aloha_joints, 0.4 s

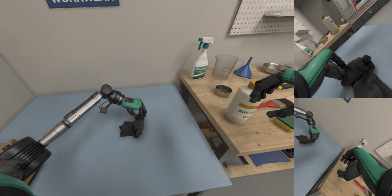R joints 67 96 -40 137 98 -51 12, 411 -213 1112, 21 15 -97, 79 55 26, 30, tips 15 24 124, 21 69 125, 4 69 125, -13 70 122, -28 72 109. L joints 38 42 -30 86 99 -72 -67, 510 161 857, 4 -31 -95, -15 94 -31, 2, tips 14 -35 125, 19 -52 126, 4 -53 126, -13 -47 122, -28 -49 109. Torso joints 252. Base. Head 14 33. Camera 137 22 1316, 75 20 -63, 24 -97 -3
[0.659, 0.728, -0.515, 1.497, 1.727, -1.264, -1.177, 0.02, 0.014, -0.035, 0.125, 0.019, -0.052, 0.126, 0.004, -0.053, 0.126, -0.013, -0.047, 0.122, -0.028, -0.049, 0.109, 1.178, 1.669, -0.699, 2.383, 1.711, -0.885, 0.203, 0.31, 0.015, 0.024, 0.124, 0.021, 0.069, 0.125, 0.004, 0.069, 0.125, -0.013, 0.070, 0.122, -0.028, 0.072, 0.109, 0.252, 0.000, 0.000, 0.000, 0.244, 0.574]

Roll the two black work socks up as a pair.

[0.545, 0.745, -0.384, 1.484, 1.890, -1.248, -1.289, 0.00, 0.017, -0.060, 0.115, 0.019, -0.037, 0.120, 0.005, -0.046, 0.122, -0.012, -0.047, 0.122, -0.028, -0.049, 0.109, 1.178, 1.669, -0.699, 2.384, 1.710, -0.885, 0.203, 0.31, 0.015, 0.024, 0.124, 0.021, 0.069, 0.125, 0.004, 0.070, 0.125, -0.013, 0.070, 0.122, -0.027, 0.073, 0.109, 0.252, 0.000, 0.000, 0.000, 0.244, 0.574]
